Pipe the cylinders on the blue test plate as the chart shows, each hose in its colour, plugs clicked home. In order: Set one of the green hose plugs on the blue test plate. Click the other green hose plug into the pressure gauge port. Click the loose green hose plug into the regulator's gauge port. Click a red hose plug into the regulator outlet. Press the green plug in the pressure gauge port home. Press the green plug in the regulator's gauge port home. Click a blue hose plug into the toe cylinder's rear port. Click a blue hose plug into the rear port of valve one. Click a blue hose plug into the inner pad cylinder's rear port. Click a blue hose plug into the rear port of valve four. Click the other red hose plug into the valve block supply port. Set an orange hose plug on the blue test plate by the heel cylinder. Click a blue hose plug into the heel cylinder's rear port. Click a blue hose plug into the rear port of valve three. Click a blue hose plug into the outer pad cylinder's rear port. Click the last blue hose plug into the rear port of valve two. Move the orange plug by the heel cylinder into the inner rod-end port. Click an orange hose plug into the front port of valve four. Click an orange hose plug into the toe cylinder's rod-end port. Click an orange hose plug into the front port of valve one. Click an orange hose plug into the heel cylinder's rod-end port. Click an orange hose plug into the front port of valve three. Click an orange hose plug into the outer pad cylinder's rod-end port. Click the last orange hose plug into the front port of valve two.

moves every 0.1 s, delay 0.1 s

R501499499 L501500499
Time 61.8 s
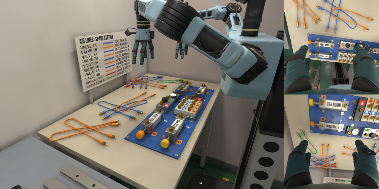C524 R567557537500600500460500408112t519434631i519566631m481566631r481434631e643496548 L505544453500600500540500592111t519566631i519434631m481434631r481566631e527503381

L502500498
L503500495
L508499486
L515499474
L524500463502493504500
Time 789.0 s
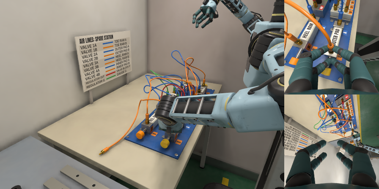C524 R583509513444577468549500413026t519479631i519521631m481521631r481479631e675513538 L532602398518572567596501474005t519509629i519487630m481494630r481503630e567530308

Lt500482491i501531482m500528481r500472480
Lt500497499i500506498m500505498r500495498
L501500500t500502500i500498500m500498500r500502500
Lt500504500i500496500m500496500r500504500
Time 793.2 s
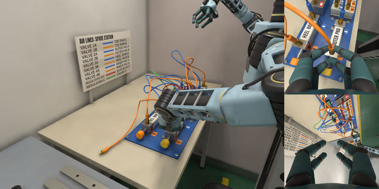C524 R583509513444577468549500413026t519479631i519521631m481521631r481479631e675513538 L532602400517577562596500474007t519511629i519487631m481495631r481504631e565530309

hold
L502500499503500503500
L503502499506500505500
L503503499506500505500
L502505499
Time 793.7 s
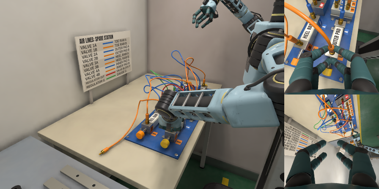C524 R583509513444577468549500413026t519479631i519521631m481521631r481479631e675513538 L532602400515575564596503474007t519511629i519487631m481495631r481504631e566530309

L502506499
L501508500
L501509500
L501510499
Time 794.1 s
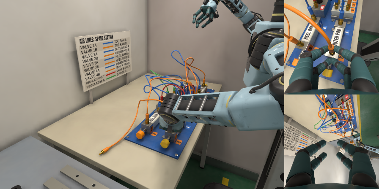C524 R583509513444577468549500413026t519479631i519521631m481521631r481479631e675513538 L532603400513573567596507474007t519511629i519487631m481495631r481504631e567530308

L501511499
L501511499
hold
hold
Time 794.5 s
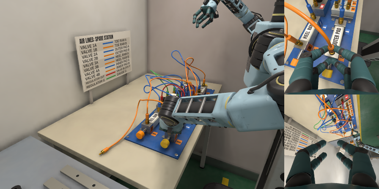C524 R583509513444577468549500413026t519479631i519521631m481521631r481479631e675513538 L532604400513573567596507474007t519511629i519487631m481495631r481504631e566530309

L502504500
L501501500
hold
hold
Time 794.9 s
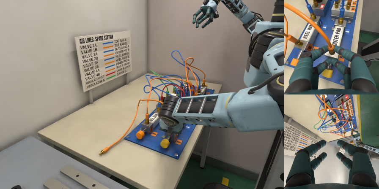C524 R583509513444577468549500413026t519479631i519521631m481521631r481479631e675513538 L532604400513573567596507474007t519511629i519487631m481495631r481504631e567530309

hold
hold
hold
hold
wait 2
